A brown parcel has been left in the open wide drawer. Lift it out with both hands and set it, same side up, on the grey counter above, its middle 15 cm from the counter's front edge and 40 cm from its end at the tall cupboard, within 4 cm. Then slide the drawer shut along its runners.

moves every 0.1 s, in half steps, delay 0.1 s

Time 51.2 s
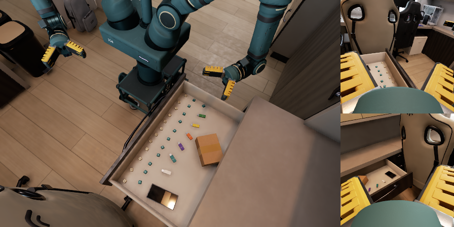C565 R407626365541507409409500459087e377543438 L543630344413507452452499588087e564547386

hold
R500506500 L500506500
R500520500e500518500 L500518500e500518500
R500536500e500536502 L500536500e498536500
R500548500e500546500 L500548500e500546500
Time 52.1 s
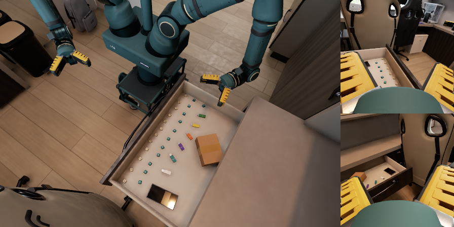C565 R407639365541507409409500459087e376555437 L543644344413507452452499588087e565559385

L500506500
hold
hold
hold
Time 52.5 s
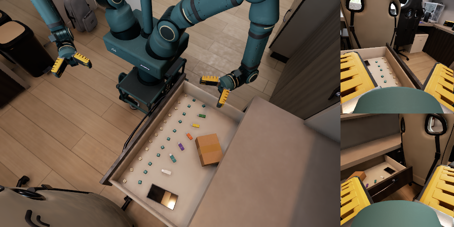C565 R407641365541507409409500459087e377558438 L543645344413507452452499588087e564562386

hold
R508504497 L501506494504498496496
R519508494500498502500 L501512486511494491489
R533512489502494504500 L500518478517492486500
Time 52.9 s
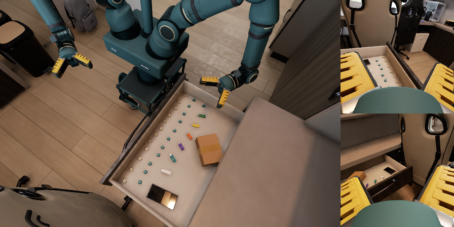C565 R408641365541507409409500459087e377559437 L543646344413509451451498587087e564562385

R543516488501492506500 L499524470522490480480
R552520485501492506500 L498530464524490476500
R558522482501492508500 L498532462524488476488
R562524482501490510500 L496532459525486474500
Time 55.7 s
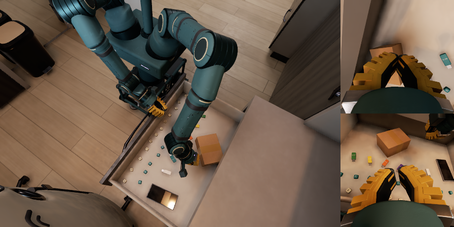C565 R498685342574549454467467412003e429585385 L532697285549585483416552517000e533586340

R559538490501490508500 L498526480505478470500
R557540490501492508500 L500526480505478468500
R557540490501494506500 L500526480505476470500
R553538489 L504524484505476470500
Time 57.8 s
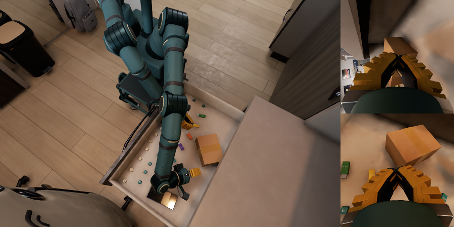C565 R534711335574554460476466409000e459614381 L540716276587540527460591492000e508644329

R556544500 L560532504
R548540503 L554522505
R536530504 L540514506500502500500
R520516504 L524506504
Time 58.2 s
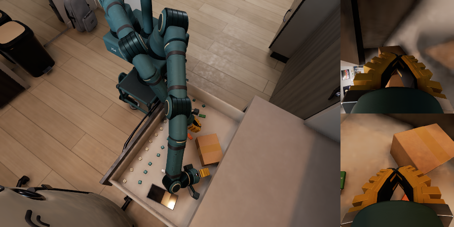C565 R546721335574555461476466409000e468627383 L552723277587540527460591492000e513652331

hold
hold
hold
R500502498 L502500500
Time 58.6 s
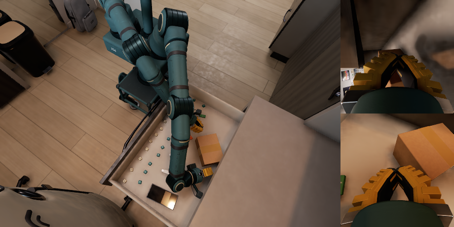C565 R549723336574554460476466409000e470629384 L555724278588540526460591492000e514651331

R509508493 L511502509
R519516488500498500500 L522506518
R525518486 L530508525
R524520484 L532508525
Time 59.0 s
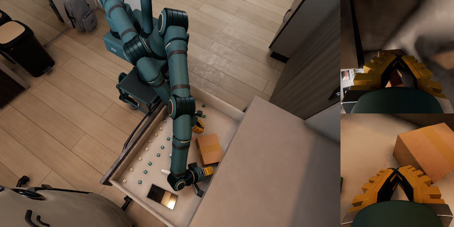C565 R551725334574554461477466409000e471633385 L557725280588540526460591492000e516649330

R519516486 L524506522
R514510485 L516504520
R509502487 L506502517
R503502486 L502502516
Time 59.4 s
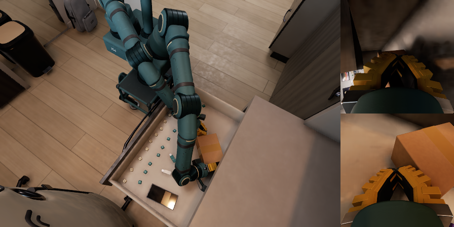C565 R555728331574554461477466409000e471642386 L562726284588540526460591492000e521645330

R501500486 L498504516502498500500
L499506514
R499500492 L499506512
L499506510
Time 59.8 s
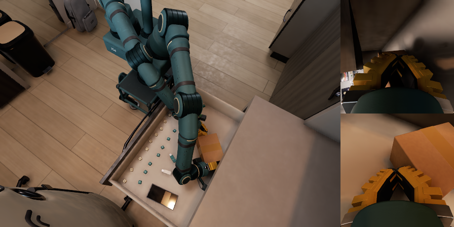C565 R556728331574554461478466409000e471643387 L563725285588541525460591491000e521643330

hold
hold
hold
R499496494 L497500512
R494486495 L494490516
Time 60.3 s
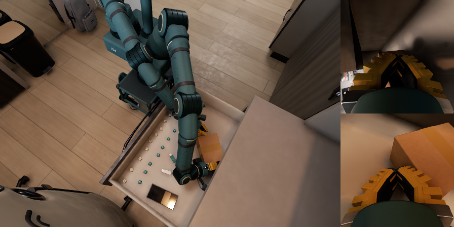C565 R556728331574554461478466409000e471643387 L563726285588541525460591491000e521644330

R488480499 L486486519
R480476502 L480486522
R473482507 L471492527
R467486511 L465496531
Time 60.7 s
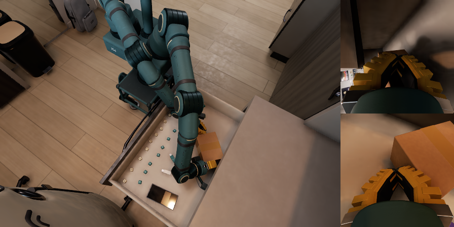C565 R553726333574555462478466409000e471637385 L560723287588541525460591491000e521638329

R466482515 L463492531
R468472517498502500500 L467480531
R476458516 L477464528
R487444511 L488450523502498500500
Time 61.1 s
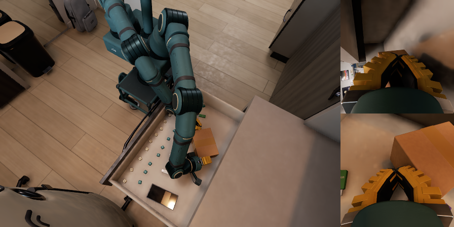C565 R546723338574555461478466409000e469627384 L553720292588541526460591492000e519632328

R495434506 L494440520
R500432502 L498436518
R502426498 L500432518
R503424494 L500430518
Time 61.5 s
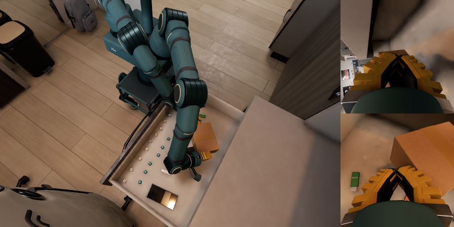C565 R545711341574555461478466409000e469614385 L552708295588541526460591491000e521618328

R503418492 L500426516
R503416492 L502424516
R507414491 L507422515
R513410489 L511418513
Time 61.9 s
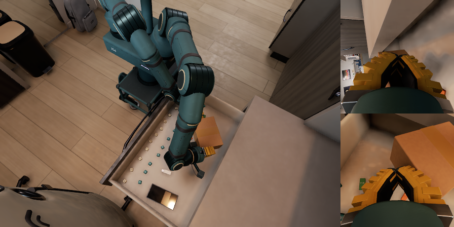C565 R545696343574555461478466409000e468600387 L552693297588541525460591491000e522604331

R517412488 L515420512
R524418484 L521426508
R524432480 L524440504
R522448478 L524456502
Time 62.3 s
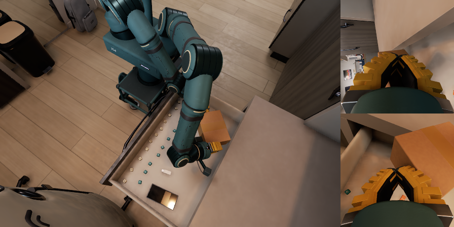C565 R549679343574555461478466409000e467588392 L555676297588541526460591491000e525590336

R514468481 L516474506
R506482482
hold
hold
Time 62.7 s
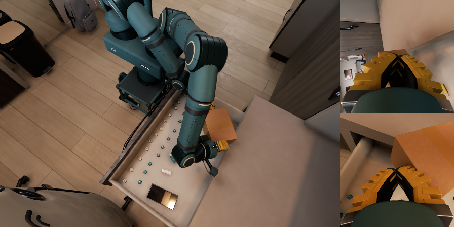C565 R552673342574555462478466409000e467585393 L559670296588541526460591491000e526586338

hold
R506492482 L508500505
R516494475 L518500498
R529494467 L531502491
R538496464 L540502484
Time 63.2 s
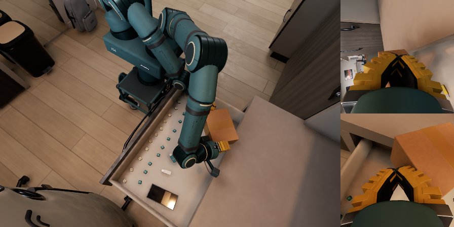C565 R554673341574555461478466409000e467586393 L561670295588541526460591491000e527587338

R542494462 L546502478
R542494464 L547502476
R539494468 L542502478
R537496471 L538500478
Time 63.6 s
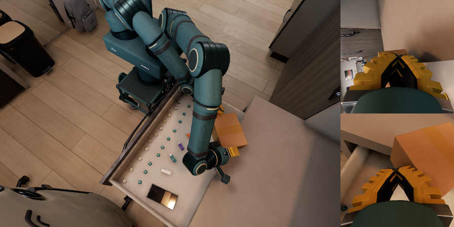C565 R563673336574555461478466409000e471594391 L570670289587541526460591492000e529591337

R535498473 L536500479
R531498475 L534502479
R528498477 L532502483
R526498478 L528502485
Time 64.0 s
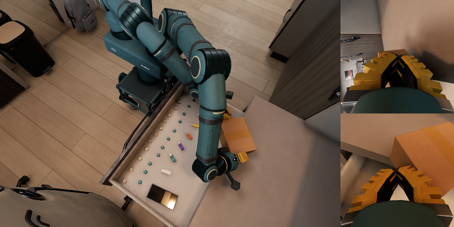C565 R571673331574555461478466409000e473603389 L578670284587541527460591492000e532595335

R522498480 L525502488
R520500480 L521504490
R520500480 L519504492
R516502479 L517506494
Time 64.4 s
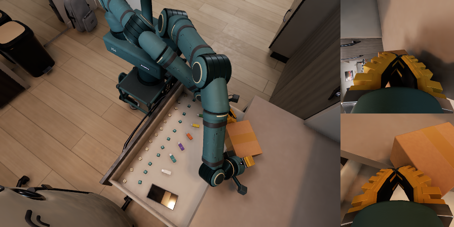C565 R576674328574555461478466409000e475612388 L583671281587541526460591492000e533599335

R514504481 L514510497
R512508481 L512512501
R510508481 L512514503
R506508482 L510516503
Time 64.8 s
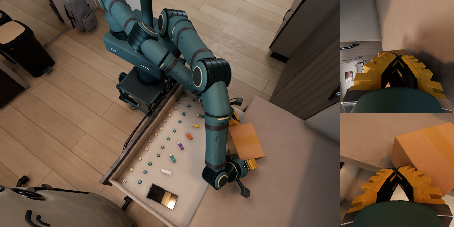C565 R580676325574555461478466409000e477620388 L586673279588541526460591492000e534603334

R502508484 L508518505
R501508486 L503516506
R499504488 L503512508
L501506508
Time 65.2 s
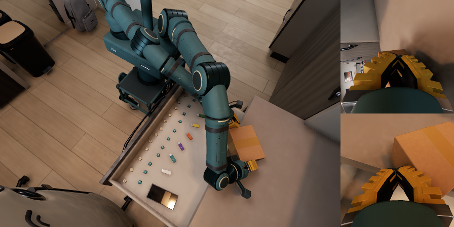C565 R581679324574555461478466409000e479626389 L588676278588541526460591491000e534606333

hold
hold
R492492501 L502496498
R485488515498500500500 L503486488
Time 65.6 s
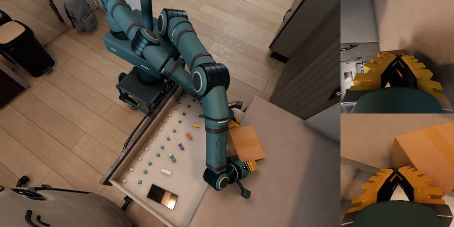C565 R581680324574555461478466409000e479626389 L588677278588541526460591492000e534607333

R475486528 L502466482502502502500
R462484534 L501452486499506506500
R447480533502502498500 L502450498499512512500
R431474529505504494510 L501456510498520516500
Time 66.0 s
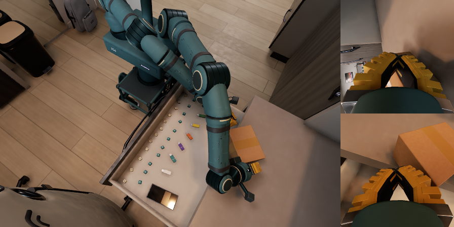C565 R576677329574554461477465409000e476612389 L588671275587542525458591493000e535605334

R413470522507506489506 L504466522498522520500
R402468516510508485522e430424495 L505478533498522520500
R398468512510510481500e417440490 L505490535500522520500
R397468510510512479532e411452489 L505494535500524520500
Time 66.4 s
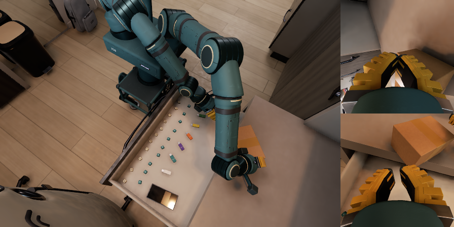C565 R558671334577550460471471409013e467592390 L589663280584554511446584499000e539587342

R397468510512512479500 L506498537498522522500
R397466508512512477540 L506500539498522522500
R399468506510510477540 L504502539500522520500
R397468504510510479537 L504506539500522520500
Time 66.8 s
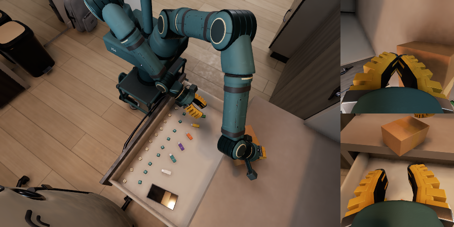C565 R536664336580541456459484410046e448582388 L590663288575566497435575509000e543575352

R401468504510510481500 L502510538498520518500
R413472504508508485506 L502512536498518516500
R432480501505504488500 L501514530499512512500
R452486501503502492500 L500514524
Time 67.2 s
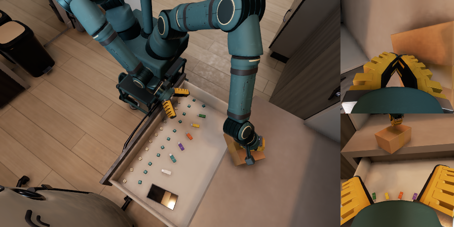C565 R515657336581533452451496413087e427578389 L591665296565575486427566519000e547567360

R478492502 L499510514
L502504504
R500500500500500500500
hold
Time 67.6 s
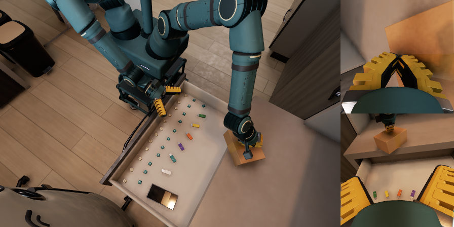C565 R508655337582531452450499414087e421577391 L591667299562577484426564520000e547566362

hold
L500504500
L500510500
L500512500
L500510496
